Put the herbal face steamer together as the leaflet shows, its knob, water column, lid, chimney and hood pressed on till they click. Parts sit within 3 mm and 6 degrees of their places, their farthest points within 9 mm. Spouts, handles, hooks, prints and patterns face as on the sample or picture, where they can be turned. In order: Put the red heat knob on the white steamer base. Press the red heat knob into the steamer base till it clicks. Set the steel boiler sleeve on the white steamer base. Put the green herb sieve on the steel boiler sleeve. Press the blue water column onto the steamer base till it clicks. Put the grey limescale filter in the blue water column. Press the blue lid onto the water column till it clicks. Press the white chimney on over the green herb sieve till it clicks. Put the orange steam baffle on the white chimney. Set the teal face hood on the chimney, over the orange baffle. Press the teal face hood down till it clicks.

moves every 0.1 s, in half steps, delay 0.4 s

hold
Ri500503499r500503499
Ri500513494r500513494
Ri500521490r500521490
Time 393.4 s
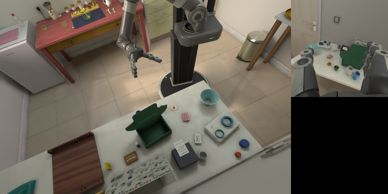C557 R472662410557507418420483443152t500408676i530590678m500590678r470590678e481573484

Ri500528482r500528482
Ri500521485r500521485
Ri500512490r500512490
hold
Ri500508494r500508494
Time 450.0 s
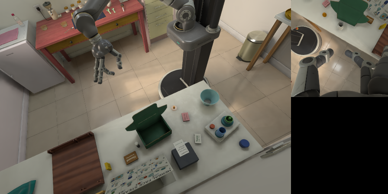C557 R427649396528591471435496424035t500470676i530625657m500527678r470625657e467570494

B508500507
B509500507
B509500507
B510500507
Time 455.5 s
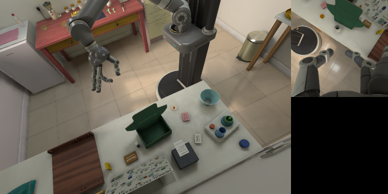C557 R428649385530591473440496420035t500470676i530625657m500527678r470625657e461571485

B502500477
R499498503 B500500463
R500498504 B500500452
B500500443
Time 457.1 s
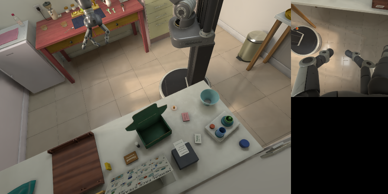C557 R395649466512591461408496461035t500470676i530625657m500527678r470625657e474571536

B505500511
B511500520
B518500530
R497502497 B523501539
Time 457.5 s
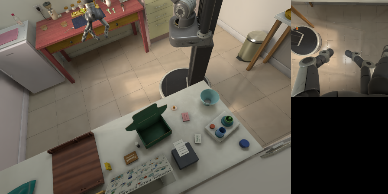C557 R392649480509591460405496469035t500470676i530625657m500527678r470625657e477570543

B527501548
B531501553
R500500500 B536502560
B539502567
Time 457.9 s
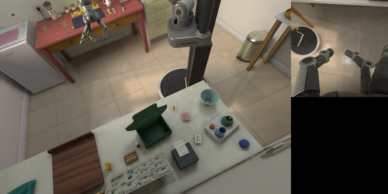C557 R389648469511591461407496463035t500470676i530625657m500527678r470625657e467570536

B542503572
R501500497 B544503575
B545503577
B546503578
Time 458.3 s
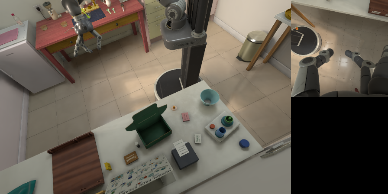C557 R383648440518591464415496447035t500470676i530625657m500527678r470625657e448570519

B547504579
R502500499 B546504578
B544503575
B542503570
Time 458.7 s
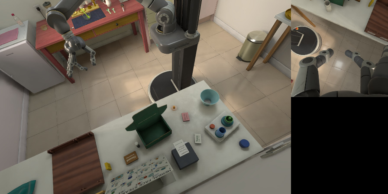C557 R384649401526591469430496429035t500470676i530625657m500527678r470625657e428570492

B540503568
B537503562
B533502555
R499498503 B529502547
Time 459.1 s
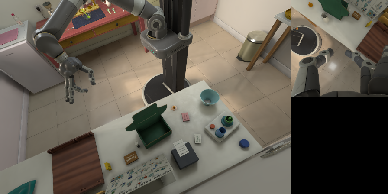C557 R392649366532591475447496416035t500470676i530625657m500527678r470625657e417570469

B524502540
B519501531
B513501522
R497498503 B508501514
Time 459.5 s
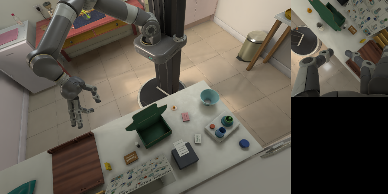C557 R408649334537591483466496406035t500470676i530625657m500527678r470625657e410570437

R497498503
hold
hold
hold
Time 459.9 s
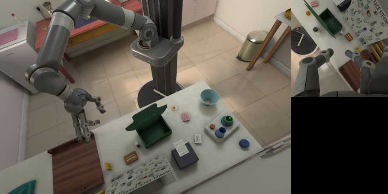C557 R415649322538591486474496404035t500470676i530625657m500527678r470625657e409570428

hold
hold
hold
hold
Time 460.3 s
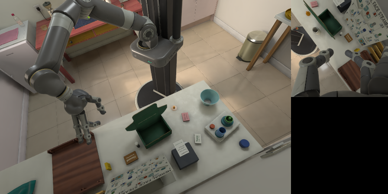C557 R416649322538591486475496403035t500470676i530625657m500527678r470625657e409570427

R503510492500494500500 B500500500
R508522483501486502500
R515538471500478504500
R520548467500472504500
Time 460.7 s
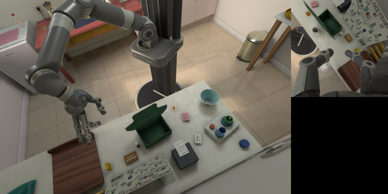C557 R416649321538591486475496403035t500470676i530625657m500527678r470625657e409570427

R522552466501468506500
R524554465499466507500
R527554468498466505500
R525556473498468505500
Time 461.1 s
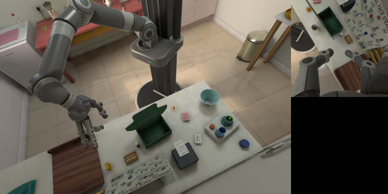C557 R419655317538592491487496401035t500470676i530625657m500527678r470625657e409574421

R526556475496468506500
R528556479496466506500
R529554482496466506500
R528554485496466506500e511534466
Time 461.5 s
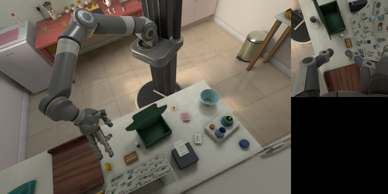C557 R425668309535594501517495401035t500470676i530625657m500527678r470625657e411586405

R530554489496468506500
R532556492496468506500
R532554494495466504500
R534554498495466504500
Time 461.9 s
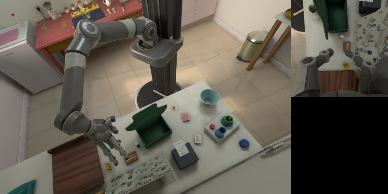C557 R431681305530595508542494410035t500470676i530625657m500527678r470625657e414594397

R534556502495468504500
R533556505495468504500
R534550507495468502500
R532546508495472502500
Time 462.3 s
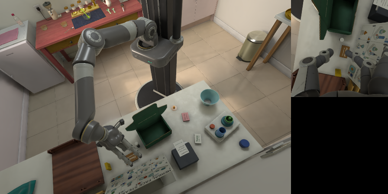C557 R438693304524596512564494424035t500470676i530625657m500527678r470625657e417599391

R523534507496480502500e499514494
R516522506498486501500
R506510504
R503502501500498500500
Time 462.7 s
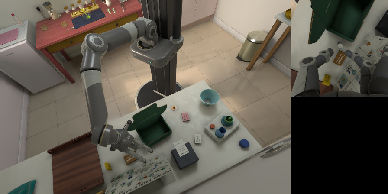C557 R445705305518597514581493441035t500470676i530625657m500527678r470625657e419603388

R500500500
hold
R498502501
R499516503
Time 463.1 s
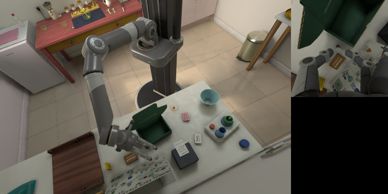C557 R447708306517598514584493447035t500470676i530625657m500527678r470625657e419604387

R499532503t500505500m500497501
R501536502498500501500t500512500m500489501
R500528500t500512500
R500514500
R500504500t500505499i500498501m500494498r500499501
